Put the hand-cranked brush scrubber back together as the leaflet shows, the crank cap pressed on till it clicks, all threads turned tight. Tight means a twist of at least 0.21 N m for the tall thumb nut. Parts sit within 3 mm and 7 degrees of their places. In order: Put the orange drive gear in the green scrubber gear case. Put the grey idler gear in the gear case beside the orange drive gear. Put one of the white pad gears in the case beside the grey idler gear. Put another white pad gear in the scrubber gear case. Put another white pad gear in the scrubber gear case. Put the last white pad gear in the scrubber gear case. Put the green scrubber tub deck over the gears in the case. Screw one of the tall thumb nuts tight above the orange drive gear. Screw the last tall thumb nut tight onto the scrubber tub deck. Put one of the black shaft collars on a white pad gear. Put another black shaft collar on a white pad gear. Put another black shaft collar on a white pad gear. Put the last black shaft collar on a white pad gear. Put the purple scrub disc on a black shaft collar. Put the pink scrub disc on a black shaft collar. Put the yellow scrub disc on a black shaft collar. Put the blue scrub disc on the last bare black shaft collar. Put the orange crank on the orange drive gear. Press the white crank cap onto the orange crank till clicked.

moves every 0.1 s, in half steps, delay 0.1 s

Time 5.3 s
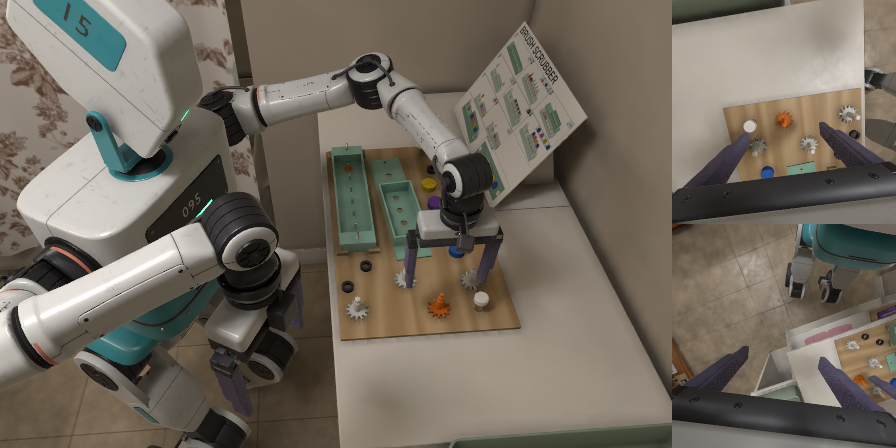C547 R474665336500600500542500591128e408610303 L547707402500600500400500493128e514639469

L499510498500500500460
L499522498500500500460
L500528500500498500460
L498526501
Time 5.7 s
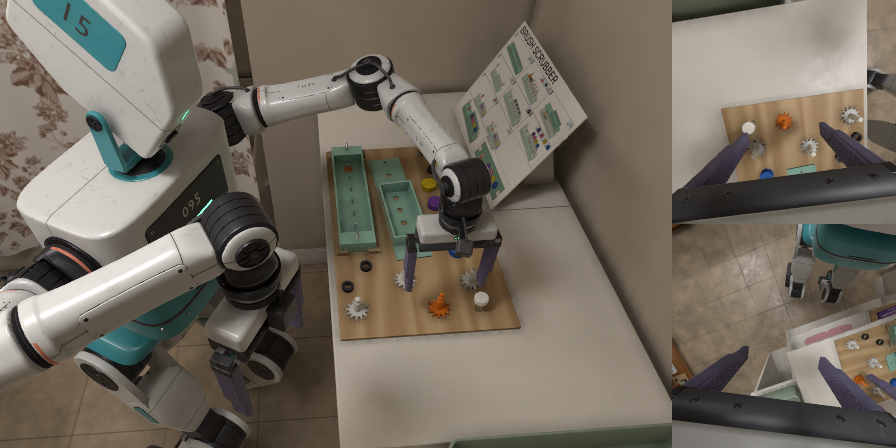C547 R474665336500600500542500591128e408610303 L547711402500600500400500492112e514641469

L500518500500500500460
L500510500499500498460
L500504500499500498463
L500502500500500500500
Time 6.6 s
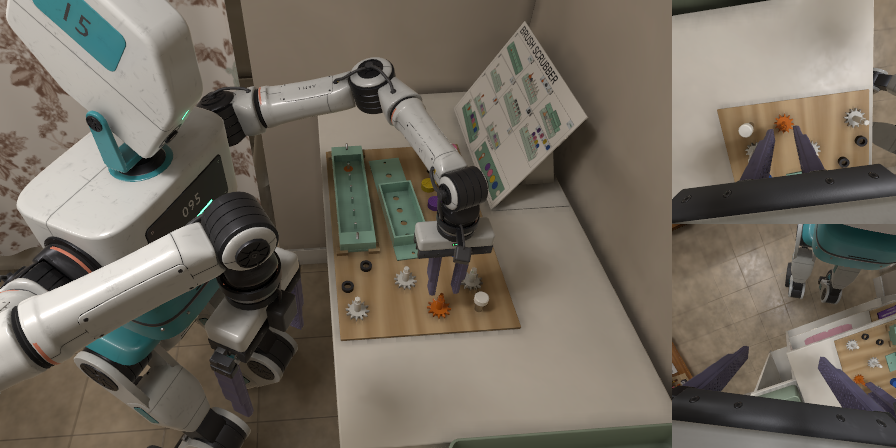C547 R474665336500600500542500591128e408610303 L547714402500600500400500492034e514642470

L499528498500498500500
L500536500
L500542500
L500540500
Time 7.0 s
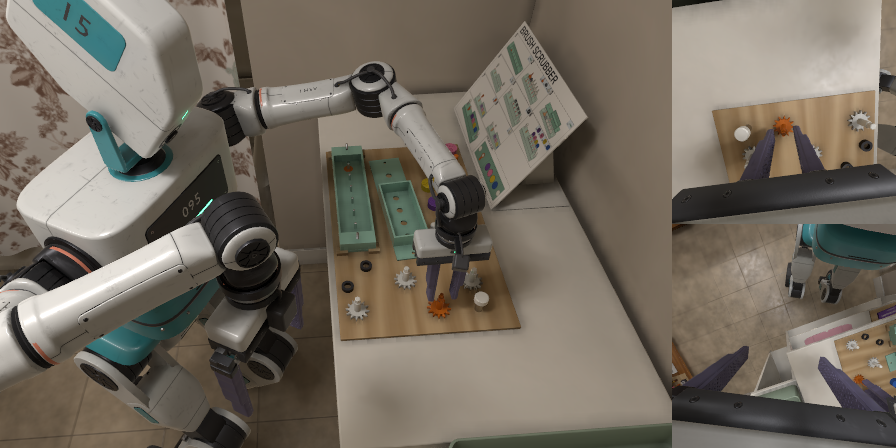C547 R474665336500600500542500591128e408610303 L547720402500600500400500491034e515646469

L500532500
L500520500500500500466
L500510500
hold
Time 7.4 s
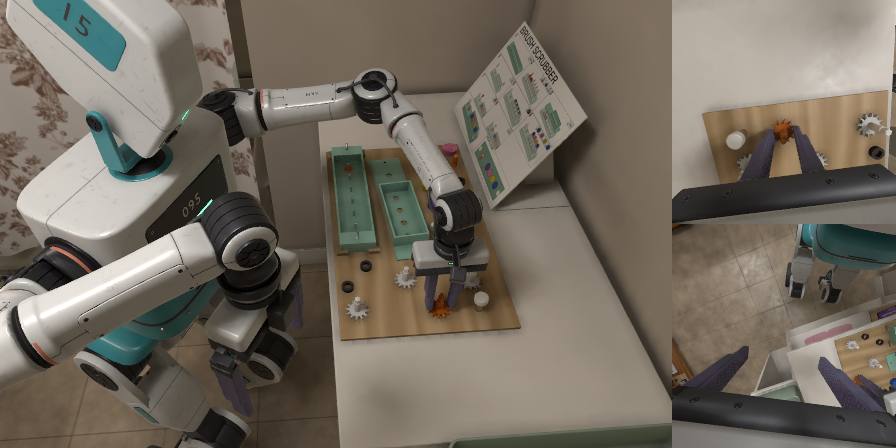C547 R474665336500600500542500591128e408610303 L547727402500600500400500491034e516648469

hold
hold
hold
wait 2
L498476504
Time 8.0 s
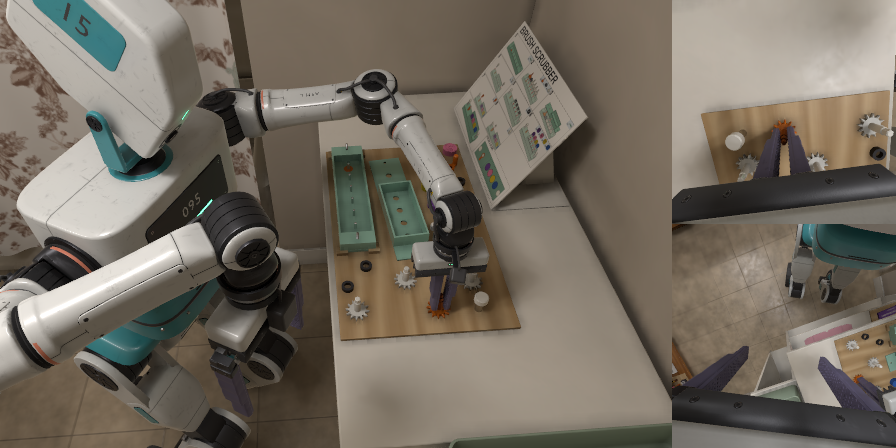C547 R474665336500600500542500591128e408610303 L547727401500600500400500491013e516648469

L495452512
L484436537500498500500
L471436567501496502500
L460458595500496503500e478474600
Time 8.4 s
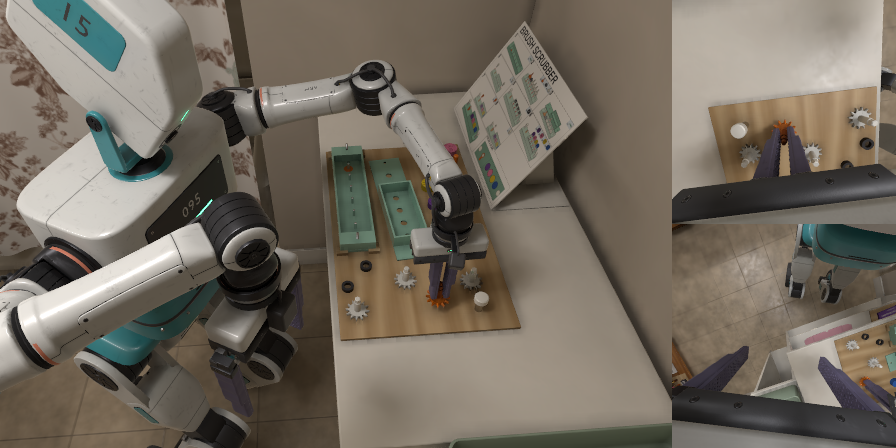C547 R474665336500600500542500591128e408610303 L544716407501600500400501490013e514642479

L452484613500494503500
L447498619501494502500
L448502621501494502500
L448502621503494503500
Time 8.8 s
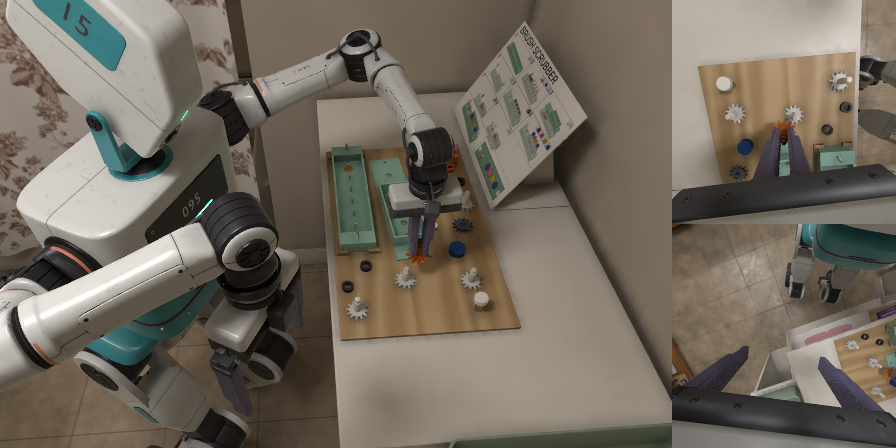C547 R474665336500600500542500591128e408610303 L536712428501600499401501487013e508641499

L447502622503492503500
L447502622501492502500
L448502621501494502500
L448500621503494503500
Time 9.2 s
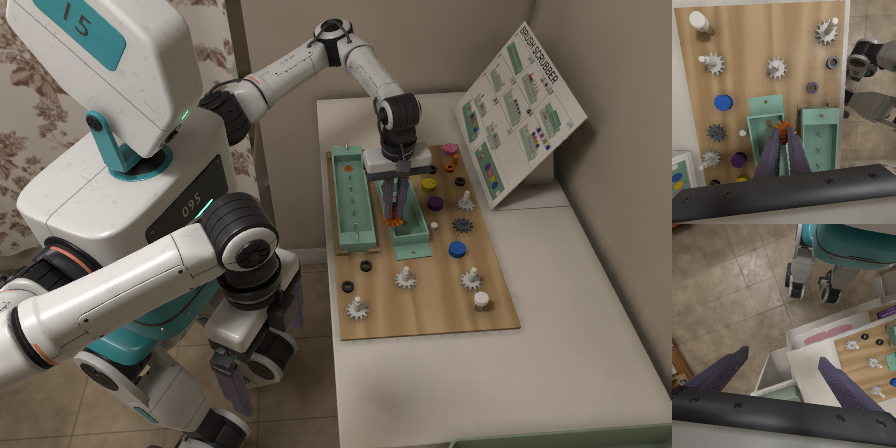C547 R474665336500600500542500591128e408610303 L525712455501600499402501481013e493649524

L448500621503494503500
L448502621501494502500
L448502621501494502500e388574544
L447502619503494503500e387564531
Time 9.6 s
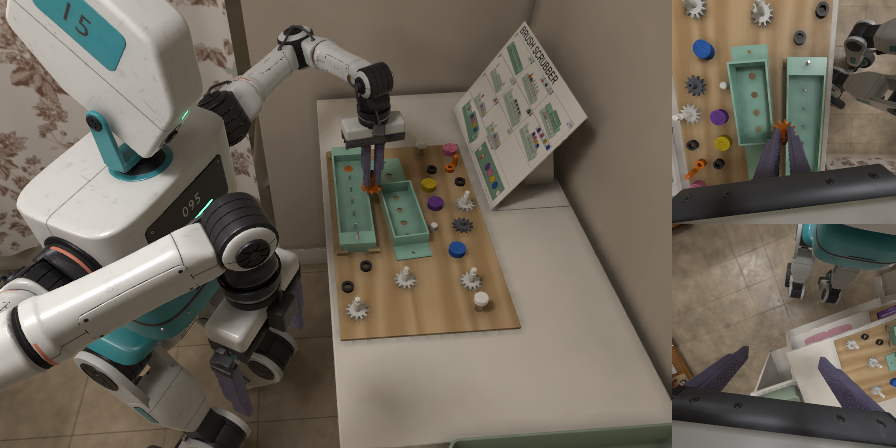C547 R474665336500600500542500591128e408610303 L513712484501600499403500477013e464666543

L449504613503494503500e389536522
L459512593504494502500e404504514
L472520569e426490509
L487526537e454484505
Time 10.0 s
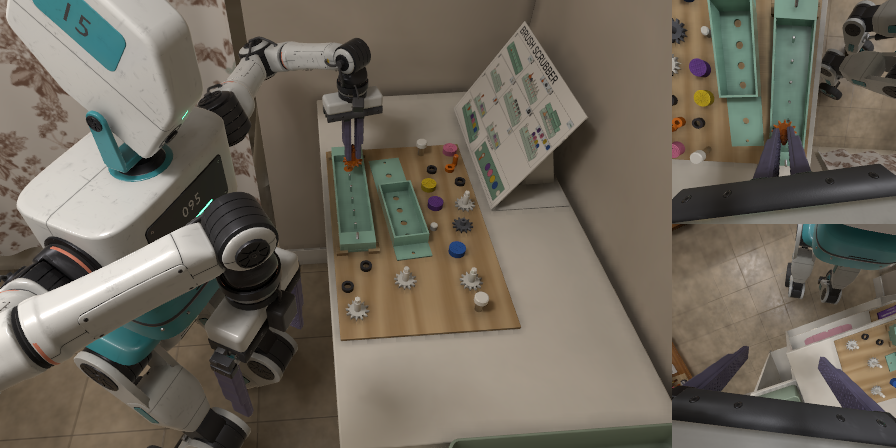C547 R474665336500600500542500591128e408610303 L503714506500600499404500472013e443670546

L495526515e476486502
L500518503e489490502
L500510500e491490502
L500506500e494486502
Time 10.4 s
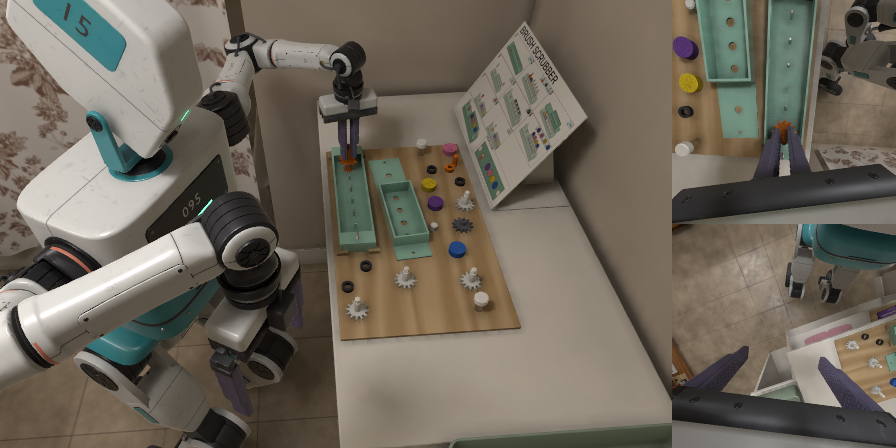C547 R474665336500600500542500591128e408610303 L502719509500600500404500472013e439667547

Le494488502
hold
hold
hold
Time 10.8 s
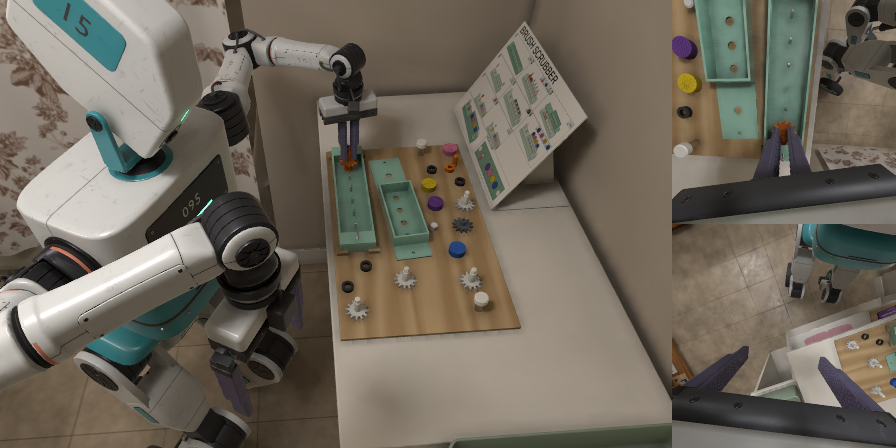C547 R474665336500600500542500591128e408610303 L502719509500600500404500472013e439665547

hold
L500502500
L499506498500498500500
L500510497
L502512499
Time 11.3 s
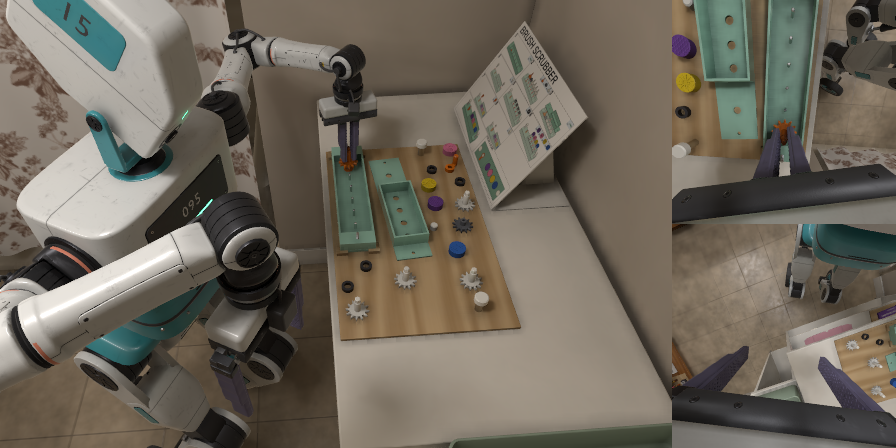C547 R474665336500600500542500591128e408610303 L502720509500600500404500472013e439665547

L500512500
L500500500500500500500
hold
hold
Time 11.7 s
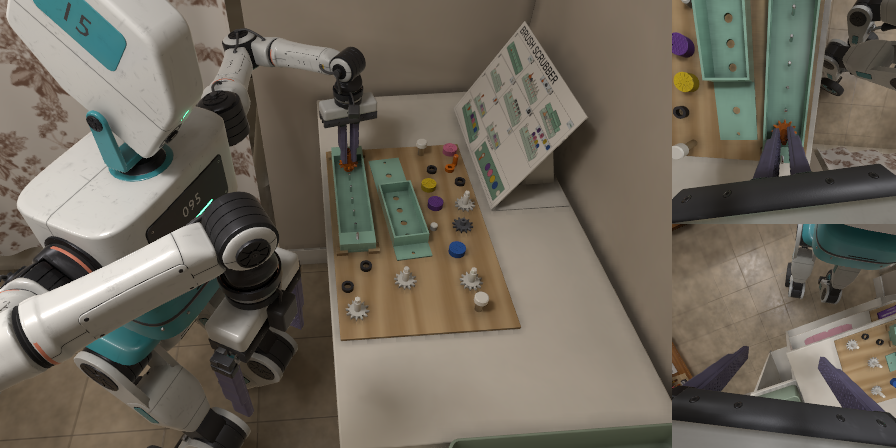C547 R474665336500600500542500591128e408610303 L502721509500600501404500472013e439665547

hold
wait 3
L502498499497500500500
hold
L500500500
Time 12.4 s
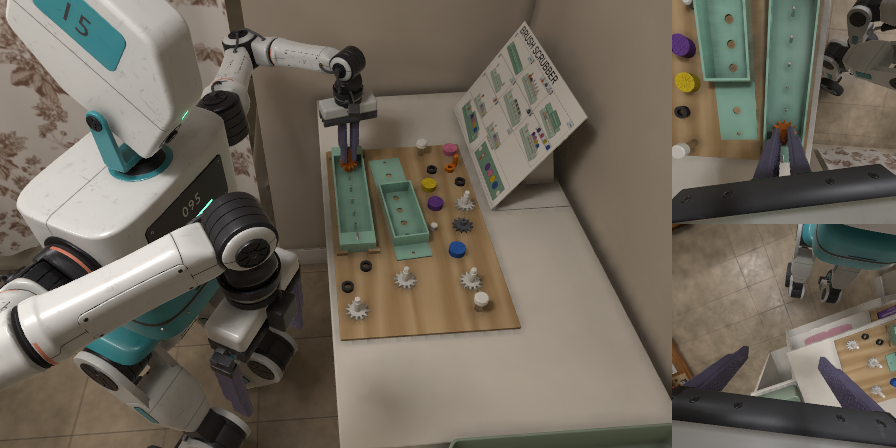C547 R474665336500600500542500591128e408610303 L502720509500600499404500471013e438665547

L500506500
L499510498
L499514498
L500516500
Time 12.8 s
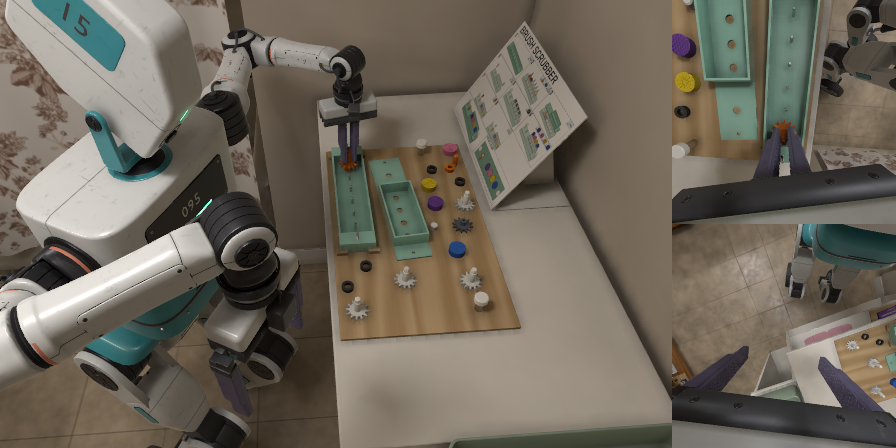C547 R474665336500600500542500591128e408610303 L502722509500600500404500471013e438665547

L502512499
L500510500
L502510499
L502508499
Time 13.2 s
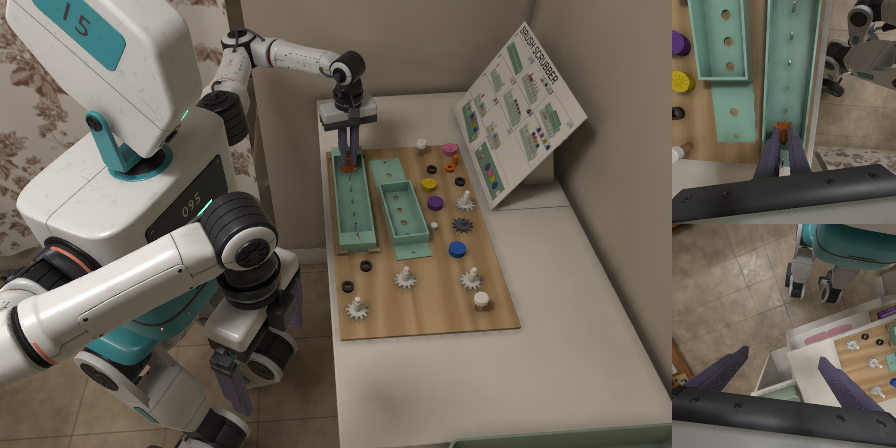C547 R474665336500600500542500591128e408610303 L502724509500600500404500472013e438665547

hold
hold
L500500500
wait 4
L500500500500500500513
hold
hold
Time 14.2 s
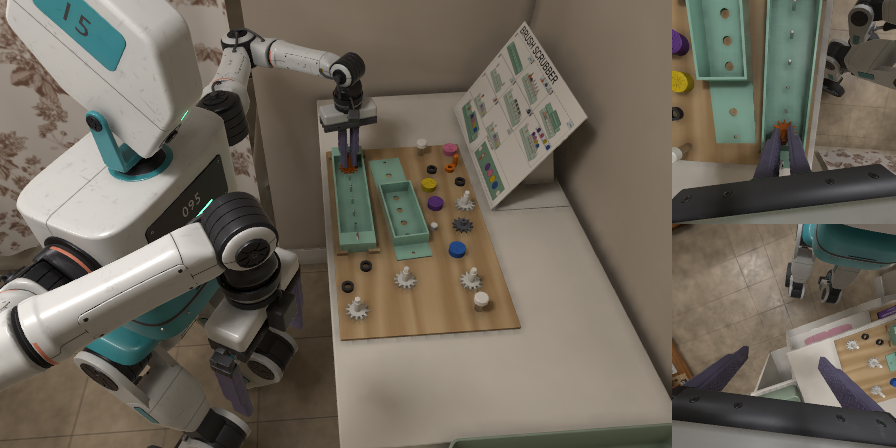C547 R474665336500600500542500591128e408610303 L502725509500600499404500472013e438665547

hold
hold
hold
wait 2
L500478500
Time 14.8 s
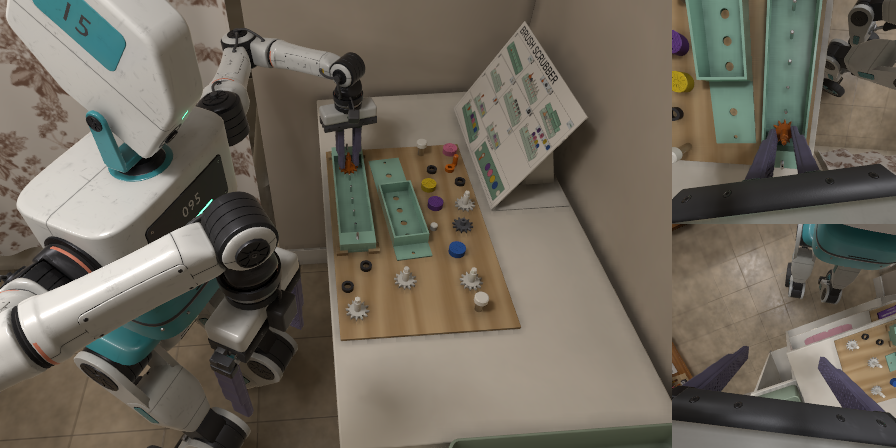C547 R474665336500600500542500591128e408610303 L502725509500600499404500472026e438665547

L500454500
L500444500e513486500
L500448500e513474500
L502468499e508474501
